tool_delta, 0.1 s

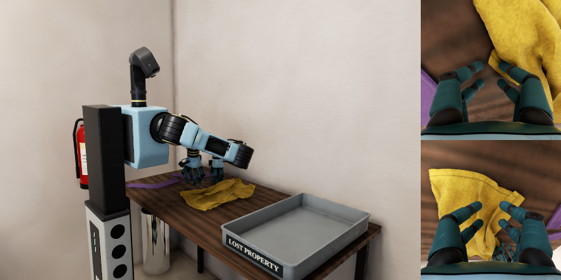R -84 459 1349, -1 99 12, -77 -9 63, 28, tips 18 -22 131, 19 22 131, -19 22 131, -19 -22 131. L 37 539 1595, -2 100 -1, 26 -1 -97, 24, tips 18 20 131, 19 -20 131, -19 -19 131, -19 20 131. Base. Camera 562, 0 18 98, 100 0 0

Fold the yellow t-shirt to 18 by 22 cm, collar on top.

R500500500t500500500i500499500m500499500r500500500 L499500500500500500501t500500500i500500500m500500500r500501500 B500500500
